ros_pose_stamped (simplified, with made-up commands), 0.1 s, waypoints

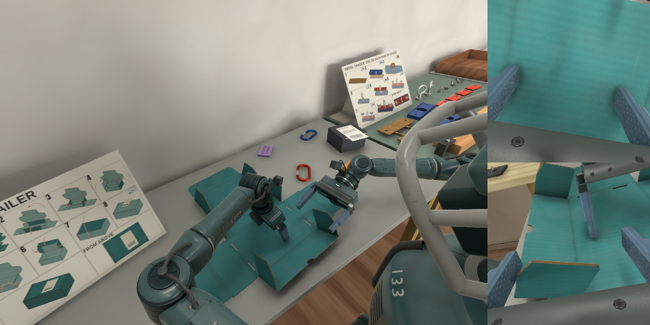R 382 -97 72, -3 94 -34, 100 2 -1, 106. L 469 -9 17, 0 -28 -96, -100 0 0, 100. Base. Camera 81 313 633, 69 -43 -59, -59 -80 -10
right_pose: {position: {x: 0.3822, y: -0.0970, z: 0.0724}, orientation: {x: -0.573, y: -0.582, z: -0.400, w: 0.415}}
right_gripper: {position: 0.1062}
left_pose: {position: {x: 0.4689, y: -0.0086, z: 0.0169}, orientation: {x: 0.701, y: -0.699, z: 0.100, w: 0.099}}
left_gripper: {position: 0.1002}
base: {forward: 0.0000, left: 0.0000, turn_left: 0.000}

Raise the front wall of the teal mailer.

right_pose: {position: {x: 0.3964, y: -0.0978, z: 0.0783}, orientation: {x: -0.574, y: -0.578, z: -0.404, w: 0.417}}
right_gripper: {position: 0.1057}
left_pose: {position: {x: 0.4689, y: -0.0086, z: -0.0001}, orientation: {x: 0.701, y: -0.700, z: 0.095, w: 0.098}}
left_gripper: {position: 0.1003}
base: {forward: 0.0001, left: -0.0004, turn_left: 0.000}
